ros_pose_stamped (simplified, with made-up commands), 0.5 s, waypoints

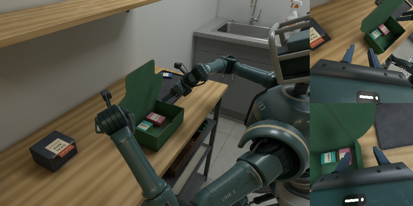R 518 -7 989, 67 4 -75, 4 -100 -2, 68. L 499 366 1071, 46 -55 -69, -76 -65 1, 40. Base. Camera 77 798 1558, 45 -70 -55, -84 -54 0
right_pose: {position: {x: 0.5178, y: -0.0069, z: 0.9890}, orientation: {x: -0.934, y: -0.013, z: -0.356, w: 0.017}}
right_gripper: {position: 0.0681}
left_pose: {position: {x: 0.4994, y: 0.3662, z: 1.0708}, orientation: {x: 0.835, y: -0.386, z: 0.355, w: 0.167}}
left_gripper: {position: 0.0404}
base: {forward: 0.0000, left: 0.0000, turn_left: 0.000}

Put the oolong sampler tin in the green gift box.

right_pose: {position: {x: 0.5930, y: -0.1844, z: 0.9764}, orientation: {x: -0.921, y: -0.099, z: -0.373, w: 0.052}}
left_pose: {position: {x: 0.4994, y: 0.3662, z: 1.0707}, orientation: {x: 0.835, y: -0.386, z: 0.355, w: 0.167}}
base: {forward: -0.0002, left: 0.0001, turn_left: 0.000}
